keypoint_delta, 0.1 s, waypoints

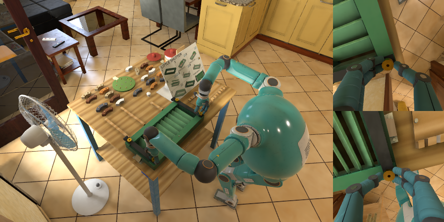R 222 1038 927, 0 100 -1, 81 1 59, 19, tips 0 -19 146, 12 17 147, -12 18 146. L -71 1040 586, 1 100 0, 47 -1 -88, 20, tips 0 19 146, 12 -18 146, -12 -18 147. Base. Camera 1122, 0 74 67, 100 0 0

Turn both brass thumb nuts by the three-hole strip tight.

R500500500513500512487500490t500511495i500492497m500491497 L500500500494500509506500493t500491496i500505498m500507497 B500500500
